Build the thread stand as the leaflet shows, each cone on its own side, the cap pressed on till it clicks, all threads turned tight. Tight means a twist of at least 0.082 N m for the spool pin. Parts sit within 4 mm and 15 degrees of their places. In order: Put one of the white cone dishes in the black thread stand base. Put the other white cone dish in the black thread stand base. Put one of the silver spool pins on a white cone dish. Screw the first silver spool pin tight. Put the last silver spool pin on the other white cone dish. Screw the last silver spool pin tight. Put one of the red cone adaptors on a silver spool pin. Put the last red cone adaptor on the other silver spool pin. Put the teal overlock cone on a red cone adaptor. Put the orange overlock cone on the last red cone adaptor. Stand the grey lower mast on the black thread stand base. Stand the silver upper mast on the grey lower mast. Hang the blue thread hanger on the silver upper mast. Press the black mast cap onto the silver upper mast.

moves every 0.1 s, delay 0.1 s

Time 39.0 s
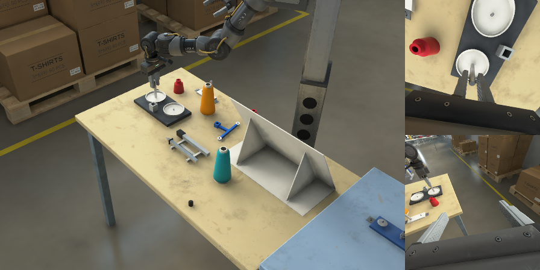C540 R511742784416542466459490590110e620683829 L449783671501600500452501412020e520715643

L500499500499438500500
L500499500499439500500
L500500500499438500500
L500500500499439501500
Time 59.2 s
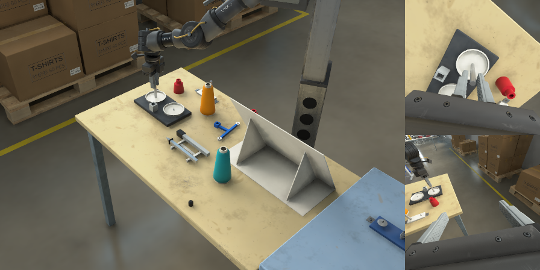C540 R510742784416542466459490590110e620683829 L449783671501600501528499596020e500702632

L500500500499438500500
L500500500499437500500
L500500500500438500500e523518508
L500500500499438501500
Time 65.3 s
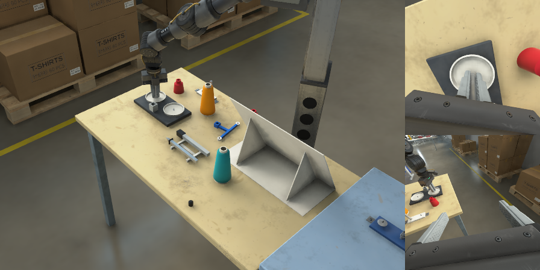C540 R511742784416542466459490590110e620683829 L449797672500600500598500522011e492691647

L500503498500501500519
hold
hold
hold
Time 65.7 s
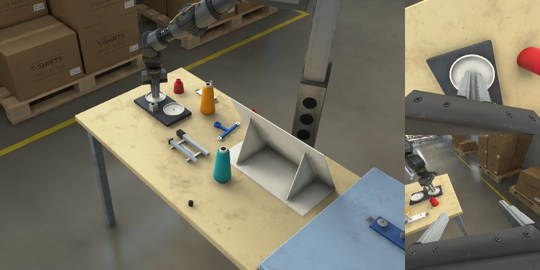C540 R511742784416542466459490590110e620683829 L449797672500600500598500521025e492691646

hold
hold
L501503498500500499500
hold
hold
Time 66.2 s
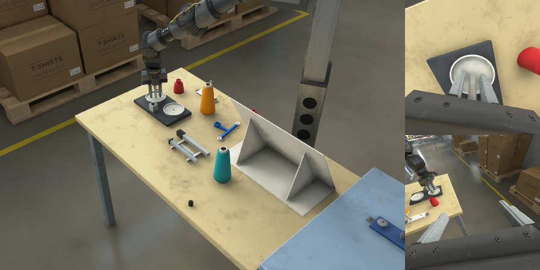C540 R511742784416542466459490590110e620683829 L449797671500600500598500521030e492691647

hold
L499490498
L500476498e490496467
L501458499
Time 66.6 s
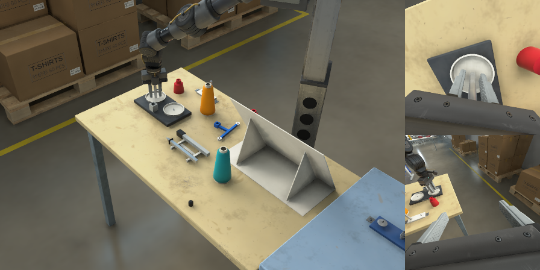C540 R511742784416542466458490590110e620683829 L448795671500600500598500522030e492691645

L504448500500499500500
L507448503502493504500
L513456507504484508510
L526470508505475512500
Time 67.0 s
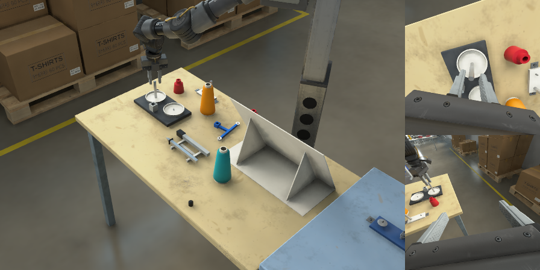C540 R511742784416542466458490590110e620683829 L451775672495600502595504531030e488689623

L534479506505469514500
L538488503503469513500e517518483
L535490503501471510500e507508499
L532492503500473507500e488488511
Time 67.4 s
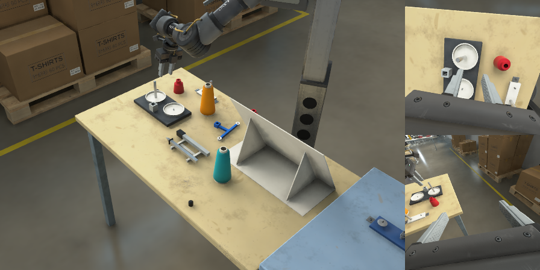C540 R511742783416542466458490590110e620683829 L464769674477597501574517565040e494695614

L532494504499472504500e472469521
L532496501499470502500e464456531
L534496499499469500500e469457539
L537496497500464498500e477463540
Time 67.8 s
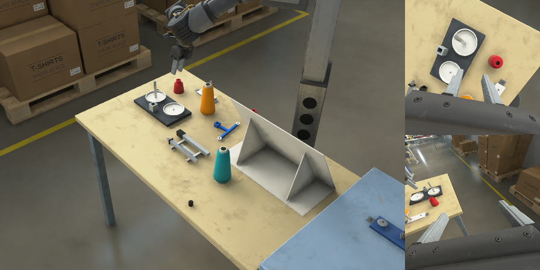C540 R510742784416542466459490590110e620683829 L476767675475596491544519588040e484682624

L542497498502459497500e486473537
L543500499504456496500e491478530
L543502501505456495500e493482522
L540503502507456494500e493481515
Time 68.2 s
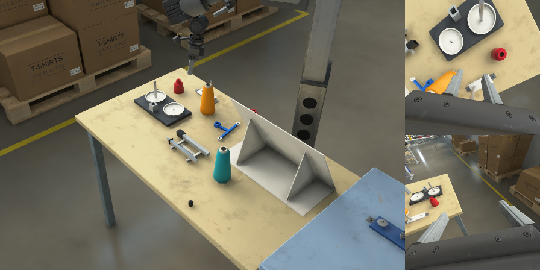C540 R511742784416542466459490590110e620683829 L492766674486598485491514599040e479673636

L539505503509455495500e493484508
L537507504510456496500e498497496
L536510504511458496500e504512485
L530513503510465497500e508520480
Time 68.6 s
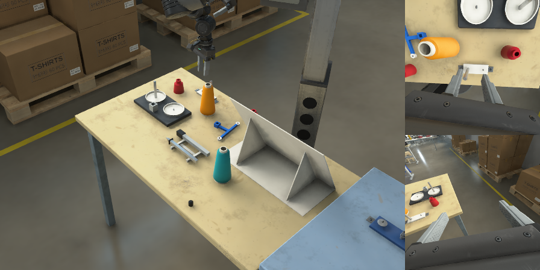C540 R511742784416542466458490590110e620683829 L507769676498600493438504578040e478672635

L521515502508474499500e511525480
L512511502504485500500e509520485
hold
L501500501
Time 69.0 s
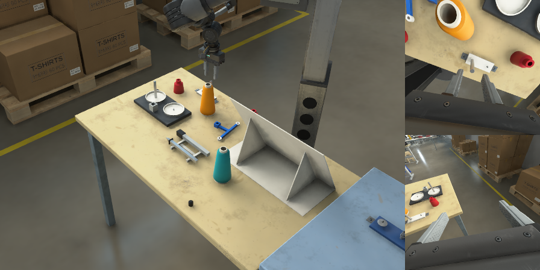C540 R510742784416542466458490590110e620683829 L512773676500600500420500561040e481679630

hold
hold
L500509499
L500517499
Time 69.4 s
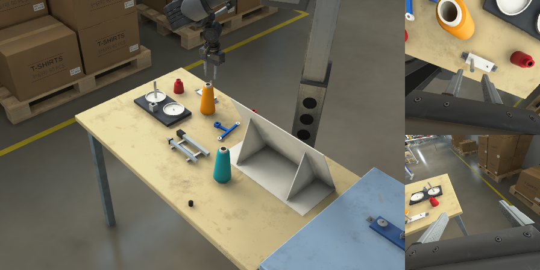C540 R511742784416542466459490590110e620683829 L512774677500600500421500561040e482679630

L501523499
L500523500
L500522500
L500518500
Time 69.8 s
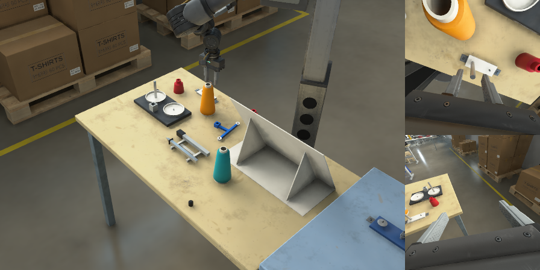C540 R511742784416542466459490590110e620683829 L512783676500600499421500561040e485684629

L500511500
hold
hold
L500500500501500500460
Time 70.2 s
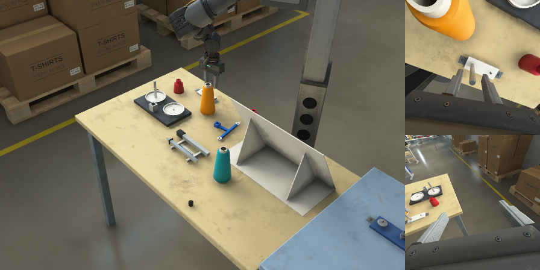C540 R511742784416542466458490590110e620683829 L512786676500600500421500561040e486686629

hold
hold
hold
hold
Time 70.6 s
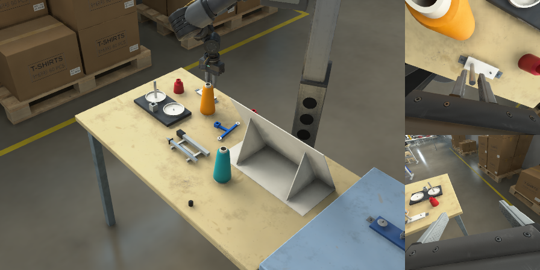C540 R511742784416542466459490590110e620683829 L512786676500600500421500561012e486686629

hold
hold
hold
L500490500500499500500
L497481498500496500500
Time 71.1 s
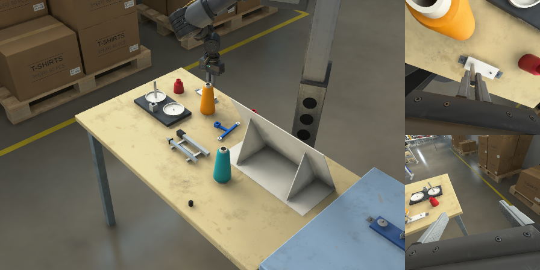C540 R510742784416542466459490590110e620683829 L513785676500600500421500561011e486686628

L487478493500485500500
L476483485499473500500e492486479
L468489479500462500500e494487471
L464492475500457500500
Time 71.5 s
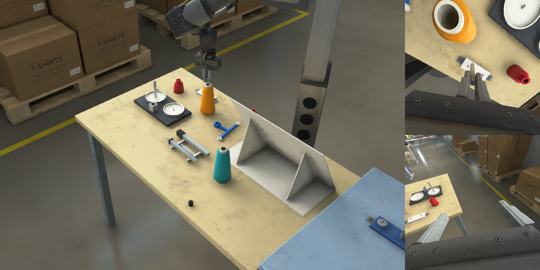C540 R511742784416542466459490590110e620683829 L505778672499600500406499533011e483680621

L464494473500456500500
L464494472500455500500
L465494472500455500500
L465494473500456500500
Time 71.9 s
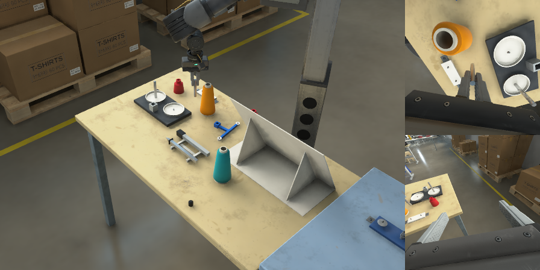C540 R510742784416542466458490590110e620683829 L491776661500600500403500474011e483678608

L464494473500456500500e502490473
L464496473500456501500e502491476
L464499474500458501500
L468504478500463500500
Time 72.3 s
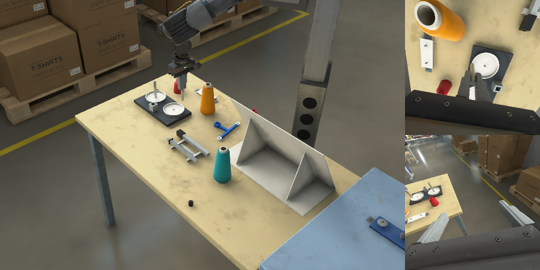C540 R511742784416542466458490590110e620683829 L477774651500600500434500425011e484675598

L478510485500475500500
L489515493500487500500
L497512498
hold
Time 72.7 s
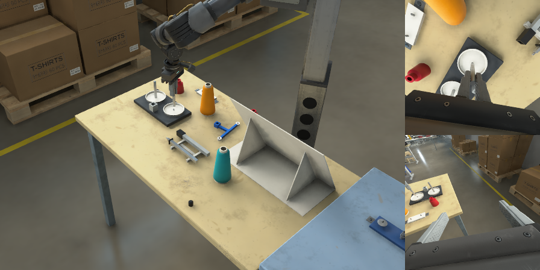C540 R510742784416542466459490590110e620683829 L471779647500600500454500411011e486677597

hold
hold
hold
L500502500
L500504500500500501500
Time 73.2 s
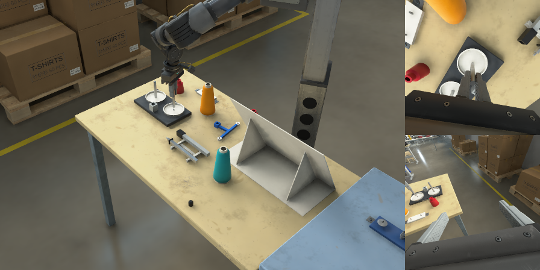C540 R511742784416542466459490590110e620683829 L471779647500600500454500411011e486677597

L500505500
L501506500
L500506499
L500506500
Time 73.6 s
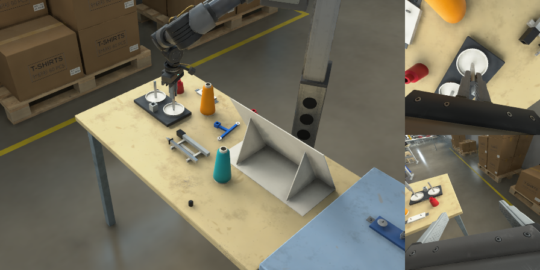C540 R511742784416542466459490590110e620683829 L471781647499600500454499411011e486678598

hold
L500503500
hold
hold
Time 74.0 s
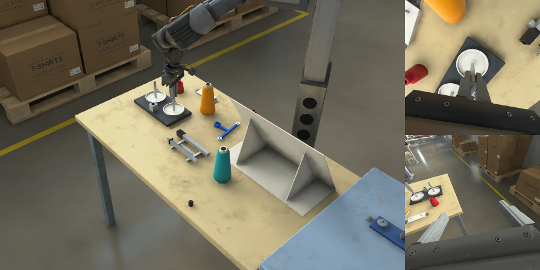C540 R511742784416542466459490590110e620683829 L471781647499600499454499411011e486678598

L499500500
L499498500501500500500
L499499500
L499501500
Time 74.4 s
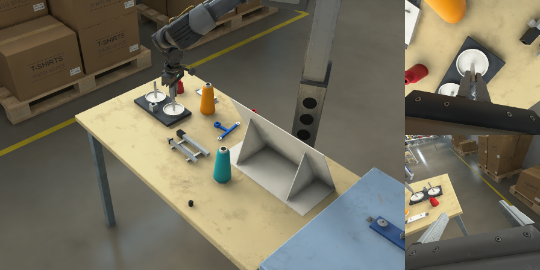C540 R510742784416542466459490590110e620683829 L471781647499600500454500411011e486678597

L500504500
L500505500
hold
hold
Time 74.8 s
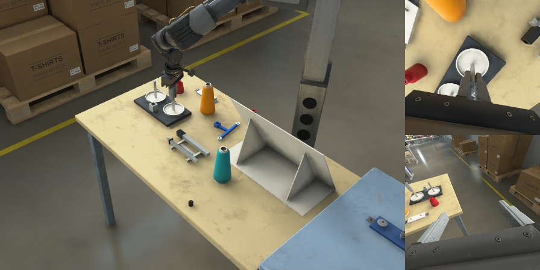C540 R511742784416542466459490590110e620683829 L471782647499600500454500411011e487679598

L501502500
L501502500500504500500
L501502500500523500500
L501502500499545500500e492490506
L501502500499559500500
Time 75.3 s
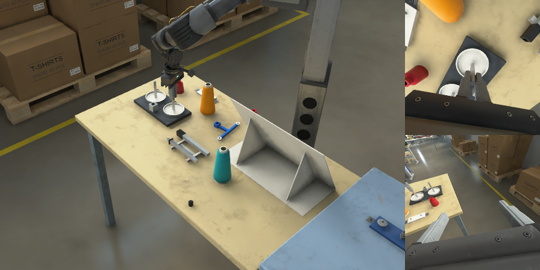C540 R511742784416542466459490590110e620683829 L471782647499600501439500421011e485677598

L501502500499562500500
L501502500499562500500e491488509
L501502500499563500500
L500502500499563501500
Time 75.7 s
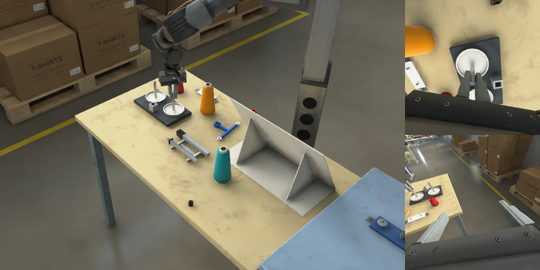C540 R511742784416542466459490590110e620683829 L471782647499600501400500491011e482672601

L500502500499563501500e491488512
L500502500499563501500
L500502500499563501500
L500502500499562501500e495493509
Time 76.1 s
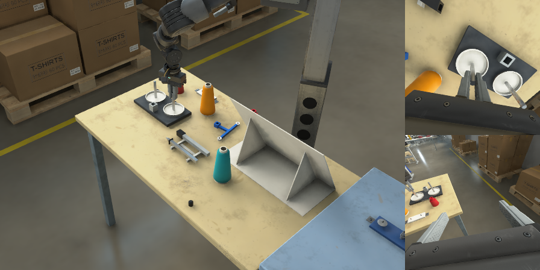C540 R511742784416542466459490590110e620683829 L471782647500600501427499568011e479667605

L500502500499563501500e497495506
L500502500500562501500e499499503
L500502500500563500500e501501499
L500502500500563500500e501503499
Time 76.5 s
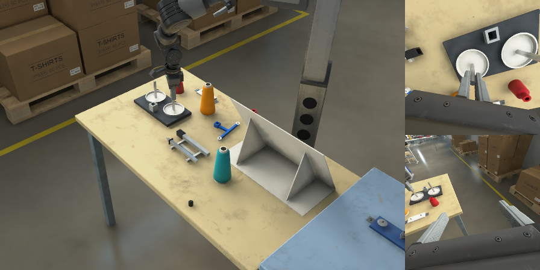C540 R511742784416542466459490590110e620683829 L471782647499600500501500600011e478666607

L500502500500563500500e500501501
L500502500500563500500e500501501
L500502500499563501500e501502500
L500502500500564501500
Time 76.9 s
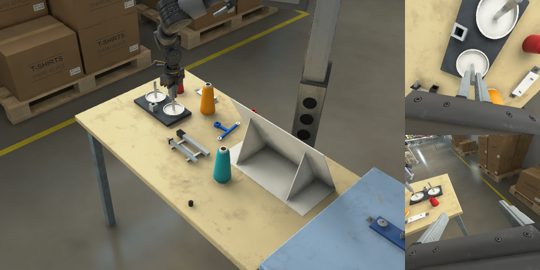C540 R511742784416542466459490590110e620683829 L471782647500600500574500567011e478666606

L500502500500563500500e500501502
L500502500499563500500e501502500
L500502500499562501500e501502500
L500502500499563501500e500501502
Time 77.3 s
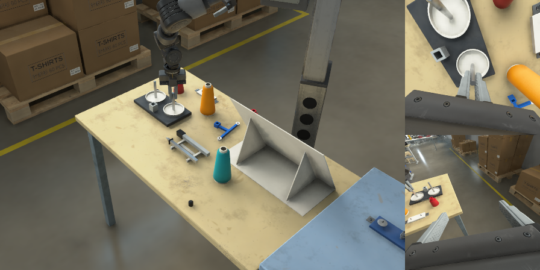C540 R511742784416542466459490590110e620683829 L471782647500600500600500500011e478666607

L500502500499560501500
L500502500500540500500
L500502500500518500500
hold
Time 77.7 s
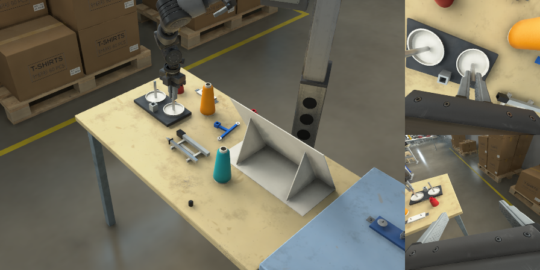C540 R511742784416542466459490590110e620683829 L471782647500600500572501431011e477664608

hold
L500502500500500500510
L500502500500500500509
hold
